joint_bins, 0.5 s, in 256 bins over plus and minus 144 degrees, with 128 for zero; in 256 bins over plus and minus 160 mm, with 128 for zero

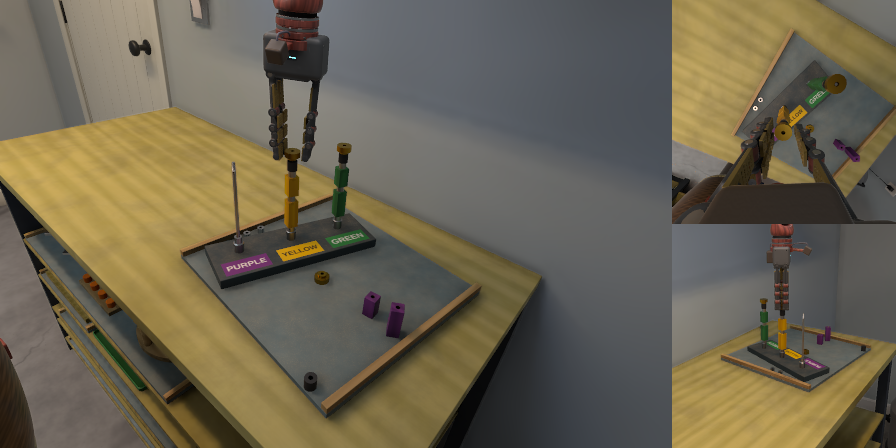R joints 15 23 25 81 0 51 -34, 642 -164 224, -1 1 -100, 32 -95 -1, 33. Torso joints 322. Base. Camera 107 -547 496, 74 40 -54, 51 -85 8

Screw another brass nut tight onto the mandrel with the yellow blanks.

128 128 128 128 128 128 74 64 128 128 128 128
